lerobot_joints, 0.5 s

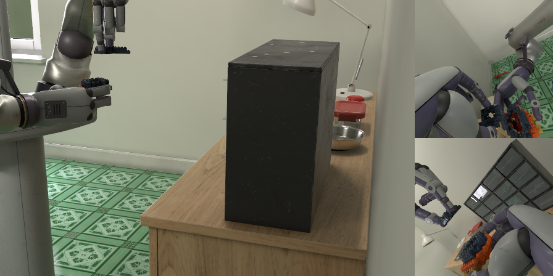R joints 5 65 51 67 86 -27, 569 -38 206, -62 78 -5, 78 62 0, 47, tips 17 15 137, 26 88 138, 5 68 138, -11 28 71. L joints -30 34 81 -14 36 -5, 586 -3 303, 4 -5 -100, -78 63 -6, 9, tips 16 -26 137, 24 -71 138, 6 -32 79, -11 -28 71. Camera 1556 -564 435, -72 63 -29, 65 76 1
{"right_j1.pos": 5.4, "right_j2.pos": 64.7, "right_j3.pos": 50.6, "right_j4.pos": 67.0, "right_j5.pos": 86.3, "right_j6.pos": -27.4, "right_grip.pos": 44, "right_thumb_x.pos": 17.1, "right_thumb_y.pos": 14.9, "right_thumb_z.pos": 136.8, "right_index_x.pos": 25.8, "right_index_y.pos": 88.2, "right_index_z.pos": 137.9, "right_middle_x.pos": 5.5, "right_middle_y.pos": 68.4, "right_middle_z.pos": 138.4, "right_ring_x.pos": -11.0, "right_ring_y.pos": 28.2, "right_ring_z.pos": 71.0, "left_j1.pos": -30.0, "left_j2.pos": 34.0, "left_j3.pos": 81.1, "left_j4.pos": -13.7, "left_j5.pos": 35.6, "left_j6.pos": -5.2, "left_grip.pos": 9, "left_thumb_x.pos": 15.8, "left_thumb_y.pos": -26.0, "left_thumb_z.pos": 136.9, "left_index_x.pos": 24.3, "left_index_y.pos": -71.4, "left_index_z.pos": 138.1, "left_middle_x.pos": 5.5, "left_middle_y.pos": -31.5, "left_middle_z.pos": 79.3, "left_ring_x.pos": -11.0, "left_ring_y.pos": -27.9, "left_ring_z.pos": 70.8}

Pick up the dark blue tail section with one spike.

{"right_j1.pos": 5.4, "right_j2.pos": 64.6, "right_j3.pos": 50.7, "right_j4.pos": 67.0, "right_j5.pos": 86.2, "right_j6.pos": -27.5, "right_grip.pos": 31, "right_thumb_x.pos": 19.1, "right_thumb_y.pos": 46.9, "right_thumb_z.pos": 129.8, "right_index_x.pos": 24.9, "right_index_y.pos": 71.3, "right_index_z.pos": 134.9, "right_middle_x.pos": 5.5, "right_middle_y.pos": 49.5, "right_middle_z.pos": 129.2, "right_ring_x.pos": -10.9, "right_ring_y.pos": 28.3, "right_ring_z.pos": 70.7, "left_j1.pos": -30.2, "left_j2.pos": 34.3, "left_j3.pos": 90.1, "left_j4.pos": -16.1, "left_j5.pos": 26.1, "left_j6.pos": -1.9, "left_grip.pos": 0, "left_thumb_x.pos": 17.9, "left_thumb_y.pos": -37.4, "left_thumb_z.pos": 134.8, "left_index_x.pos": 23.3, "left_index_y.pos": -60.8, "left_index_z.pos": 135.1, "left_middle_x.pos": 5.5, "left_middle_y.pos": -31.3, "left_middle_z.pos": 79.8, "left_ring_x.pos": -10.9, "left_ring_y.pos": -27.6, "left_ring_z.pos": 71.5}
